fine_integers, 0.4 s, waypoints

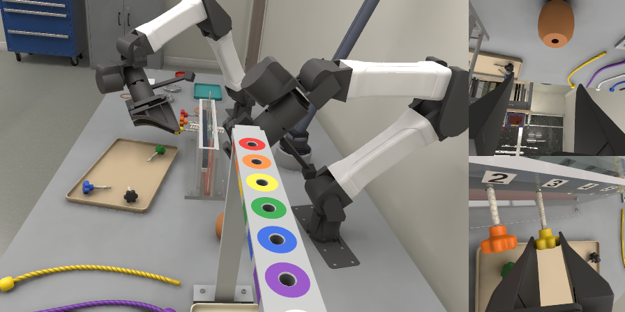R 328 -38 96, -33 66 -68, 12 74 67, 29. L 261 275 121, 62 -11 -77, 25 97 6, 75. Camera 471 832 510, -29 -83 -48, -96 28 11
32816,-3783,9574,180,-25932,-10262,2924,26051,27453,12109,3383,24322,-352,7500

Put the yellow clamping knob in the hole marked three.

32671,-3740,9599,170,-25903,-10243,1854,26052,27440,12124,3389,24316,-354,7500
